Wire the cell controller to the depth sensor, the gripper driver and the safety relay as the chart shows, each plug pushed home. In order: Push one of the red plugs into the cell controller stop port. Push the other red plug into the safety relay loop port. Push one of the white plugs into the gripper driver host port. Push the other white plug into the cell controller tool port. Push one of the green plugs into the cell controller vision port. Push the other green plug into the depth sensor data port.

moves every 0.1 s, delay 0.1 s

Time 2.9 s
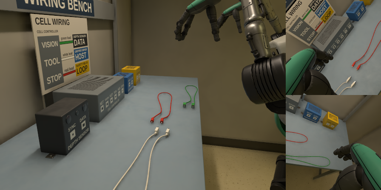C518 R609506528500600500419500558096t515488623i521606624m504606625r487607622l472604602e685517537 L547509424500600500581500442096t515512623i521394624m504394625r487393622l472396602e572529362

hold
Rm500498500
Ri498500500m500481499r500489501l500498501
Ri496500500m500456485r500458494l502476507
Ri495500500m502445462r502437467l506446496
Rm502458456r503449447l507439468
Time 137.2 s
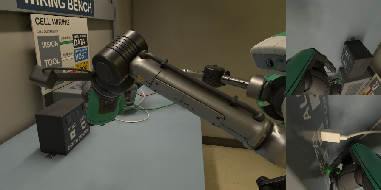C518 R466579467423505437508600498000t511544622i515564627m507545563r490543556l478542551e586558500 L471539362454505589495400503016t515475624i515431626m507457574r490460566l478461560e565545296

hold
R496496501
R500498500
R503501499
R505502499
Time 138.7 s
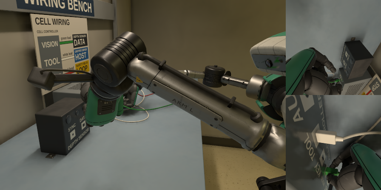C518 R467580467422503438506600497002t514536623i516562625m506544568r490541560l479540555e588559502 L470540362454505589495400503016t515475624i515431626m507457574r490460566l478461560e565545296

R525494517t500494501i499505500m500499504r500501503l500500502
R536483520502497500500t500499500i500501500m500500502l500500502e531490525
R541472518506492499500i500499500r500500501
R535465511515483499500t500501500
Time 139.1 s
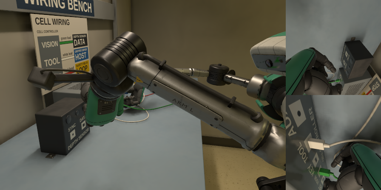C518 R476577473422504437506600498018t515524625i515570625m506543574r490541565l479539559e596557510 L470540362454505589495400503016t515475624i515431626m507457574r490460566l478461560e565545296

R525465505522475499500
R521470503526471501500
R524476506527470504500
R529482510527470507500
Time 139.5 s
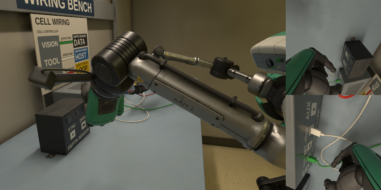C518 R488565475440520422504597522017t515525624i515569625m507543574r490540566l479539560e599549510 L470540362454505589495400503016t515475624i515431626m507457574r490460566l478461560e565545295

R532486512526471509500
R536491515525471512500
R541495517524471514500e533499519
R546499521522472517500e545506524
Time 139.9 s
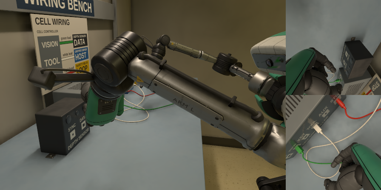C518 R504560480474550418472578556017t515525625i515569625m507543574r490540566l479539560e604545512 L470540362454505589495400503016t515475624i515431626m507457574r490460566l478461560e565545296

R550503523520472519500
R552507525518472520500
R552510524517472522500
R551516523514473523500
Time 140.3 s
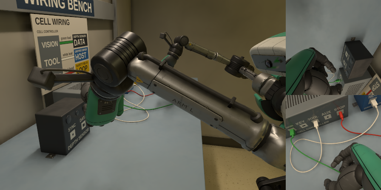C518 R525562490489569429431546556017t515525625i515569625m507543574r490540566l479539560e626551522 L470540362454505589495400503016t515475624i515431626m507457574r490460566l478461560e565545296

R549520522512475523500
R545525520509478521500
R541528518506481517500
R532527514503488510500
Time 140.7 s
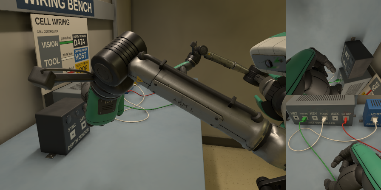C518 R545571500487578439406509532017t515525625i515569625m507543574r490540566l479539560e653564524 L470540362454505589495400503016t515475624i515431626m507457574r490460566l478461560e565545296

R522523510
R511514505
R504505502
hold
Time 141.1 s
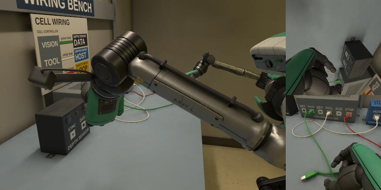C518 R555580504486579440402500522017t515525625i515569625m507543574r490540566l479539560e666569521 L470540362454505589495400503016t515475624i515431626m507457574r490460566l478461560e565545296

R500499500500500500500
hold
B499496505
B498488514
R501500501 B496477524
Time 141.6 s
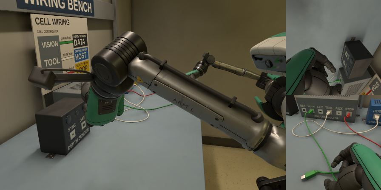C518 R555580504487579440402500522017t515525625i515569625m507543574r490540566l479539560e665569521 L470540362454505588495400503016t515475624i515431626m507457574r490460566l478461560e566545296

B495468532
B494460540
B494453548
B493448555
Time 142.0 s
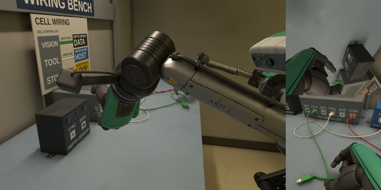C518 R551580506491579439401500514017t515525625i515569625m507543574r490540566l479539560e658569533 L477540358447505585495400502016t515475624i515431626m507457574r490460566l478461560e579545300

B493444559
B492441561
B492439562
B492440562
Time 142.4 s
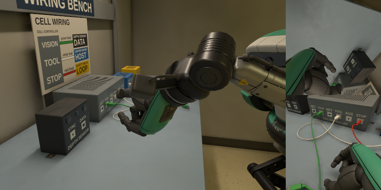C518 R540580509502579439400500496017t515525625i515569625m507543574r490540566l479539560e642569554 L494540350433505574495400501016t515475624i515431626m507457574r490460566l478461560e603545310

B493443559
B493447555
B493452549
B494459543
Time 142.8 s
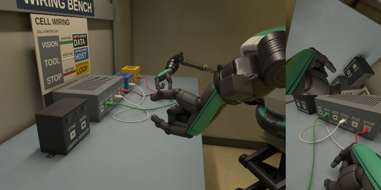C518 R530580511512579440402500481017t515525625i515569625m507543574r490540566l479539560e622569572 L510539346422505562495400501016t515475624i515431626m507457574r490460566l478461560e626545325

B495467534
B496476525
B497485515
hold
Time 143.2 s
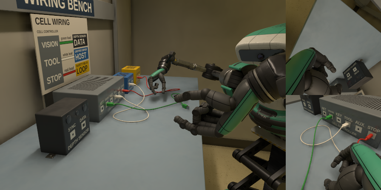C518 R522580511519579441405500469017t515525625i515569625m507543574r490540566l479539560e608569581 L522540345415505552494400500016t515475624i515431626m507457574r490460566l478461560e638545336

hold
hold
hold
hold
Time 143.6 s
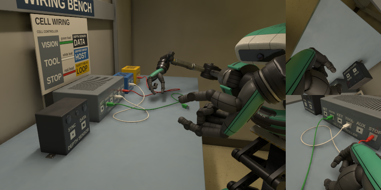C518 R521580510520579442405500468017t515525625i515569625m507543574r490540566l479539560e607569582 L523540344414505551494400500016t515475624i515431626m507457574r490460566l478461560e639545338

hold
hold
R506486497500499500500
R514473493500497500500
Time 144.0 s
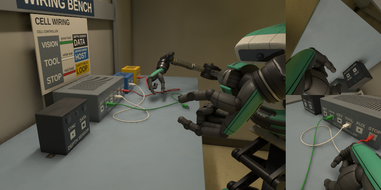C518 R521580510520579442405500468017t515525625i515569625m507543574r490540566l479539560e607569582 L523540345414505551494400500016t515475624i515431626m507457574r490460566l478461560e639545338

R528468486500493500500
R539475480500488500500
R543498478500487500500
R540520480499489499500
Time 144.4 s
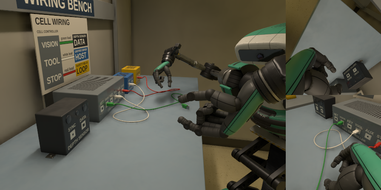C518 R532569505525579444409500459017t515525625i515569625m507543574r490540566l479539560e607569582 L523540345414505551494400500016t515475624i515431626m507457574r490460566l478461560e639545338

R530528485499493499500e520510503
R519525491e516509502
R509514496
R503505499500499500500
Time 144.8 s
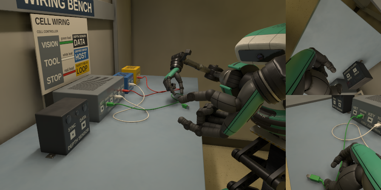C518 R545579498531579447414500449017t515525625i515569625m507543574r490540566l479539560e615572583 L523540345414505551494400500016t515475624i515431626m507457574r490460566l478461560e639545338

hold
R500500500
hold
hold
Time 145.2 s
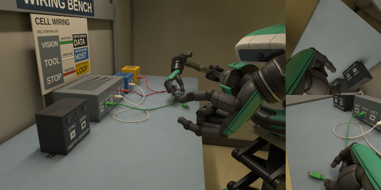C518 R546580498532579447414500449017t515525625i515569625m507543574r490540566l479539560e615573583 L523540345414505551494400500016t515475624i515431626m507457574r490460566l478461560e639545338

R507504490
R512509480
R514517478
R513522481t500503500i500497500
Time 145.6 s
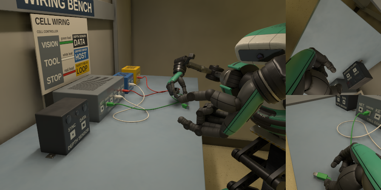C518 R548582494532579447414500449017t515525625i515569625m507543574r490540566l479539560e616572583 L523540345414505551494400500016t515475624i515431626m507457574r490460566l478461560e639545338

R509520488t500505500i500495500
R504514494t500505500i500495500
R501508499t500505500i500495500
Rt500504500i501495500
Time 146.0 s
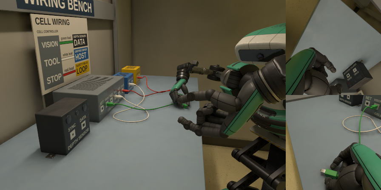C518 R552590488532579447414500449010t515529625i515565625m507543574r490540566l479539560e617572583 L523540345414505551494400500016t515475624i515431626m507457574r490460566l478461560e639545338

R501500500t499505500i500495500
Rt499505500i500495500
R500500500t499505500i500495500
Rt499502499i500498499
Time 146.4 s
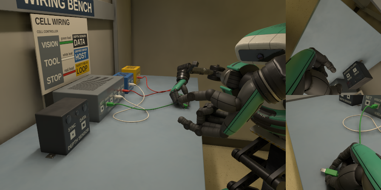C518 R552590488532579447414500449003t516534625i516559626m507543574r490540566l479539560e618572583 L523540345414505551494400500016t515475624i515431626m507457574r490460566l478461560e639545338

Rt500507497i501493497m500500499r500500499l500500499
Rt500513495i502488495m500500497r500500497l501500497
R500497500t500509497i501492497
R498484498t500507498i501494498m500500497r500500497
R494470494500501499500m500500497r500500497l500500497
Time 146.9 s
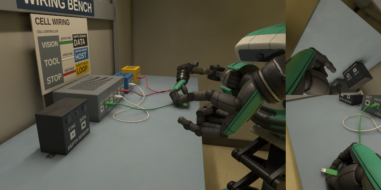C518 R552590488532579447414500449001t516535624i516558625m507544572r490540564l479539558e618572583 L523540345414505551494400500016t515475624i515431626m507457574r490460566l478461560e639545338

R488465488502507496500m500500497
R483468483504514492500t500506498m500500497r500500497
R478474478505519488500t500507498i501493498m500500497l500501498
R474480474505523485500t500509498i501492498m500500497r500501497
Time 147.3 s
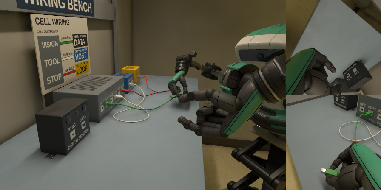C518 R547577484531578446410507458002t516535624i516558625m507544569r490540561l479539555e606568582 L523540345414505551494400500016t515475624i515431626m507457574r490460566l478461560e639545338

R469485469505526483500t501510497i502490497m500500497l501501498
R465489466503529482500t501512496i502489496m500500497l500501498e442478468
R462492463501530481500t502513495i502487495r499501498e448476463 Le501498501
R462494462499531480500t502514495i502486494m500501498
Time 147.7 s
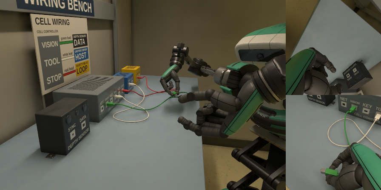C518 R535570471529574440405532493001t515535624i516558625m507544565r490541558l479540552e582559572 L523540345414505551494400500016t515475624i515431626m507457574r490460566l478461560e639545338

R462498463497531480500i502486495l500501499
R463498464495532481500r500502499
R464500465492532481500
R465501466490531482500
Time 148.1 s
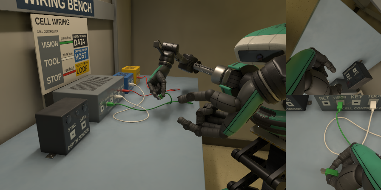C518 R518568455520564426424558529001t516535624i516558625m507545563r490542556l478542551e565551555 L523540344414505551494400500016t515475624i515431626m507457574r490460566l478461560e639545338

R466503466488531484500e482493467
R466504465486532486500
R466504465484532487500
R466506464483531488500
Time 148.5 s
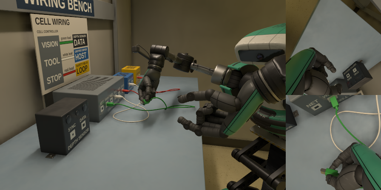C518 R503568440498548412459579544001t516535624i516558625m507545563r490543556l478542551e557549540 L523540345414505551494400500016t515475624i515431626m507457574r490460566l478461560e639544338

R465507464481531491500
R465508465480532493500
R465511468480532495500
R464512471479531498500e494505472
